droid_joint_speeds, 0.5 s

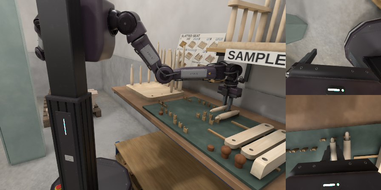R joints 9 33 75 64 2 -95 -30, 195 -764 823, 2 -4 -100, -75 -66 1, 17. L joints 44 43 -124 93 -34 -44 119, 188 269 574, -1 23 -97, -29 -93 -22, 110. Torso joints 741. Base. Camera -720 -475 1162, 93 20 -32, 22 -98 3

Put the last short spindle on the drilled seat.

[-0.18, -0.04, -0.44, 0.29, 0.10, 0.09, 0.24, 1.00, 0.00, 0.00, 0.00, 0.00, 0.00, 0.00, 0.00, 0.00, 0.000, 0.000, 0.000, 0.000]
